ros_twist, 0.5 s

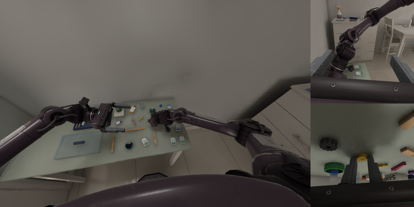R 529 -39 17, 50 41 -77, -64 77 0, 19. L 398 84 272, -19 -98 -7, -98 19 -2, 110. Base. Head -9 50. Camera 131 -11 666, 64 -10 -77, -15 -99 0

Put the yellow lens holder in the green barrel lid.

right_twist: {linear: {x: -0.001, y: -0.003, z: 0.071}, angular: {x: -0.09, y: -0.08, z: 0.13}}
right_gripper: {position: 0.000}
left_twist: {linear: {x: 0.000, y: 0.000, z: 0.000}, angular: {x: 0.00, y: 0.00, z: 0.00}}
left_gripper: {position: 0.110}
cmd_vel: {linear: {x: 0.000, y: 0.000}, angular: {z: 0.000}}
head: {pan: 0.00, tilt: 0.00}
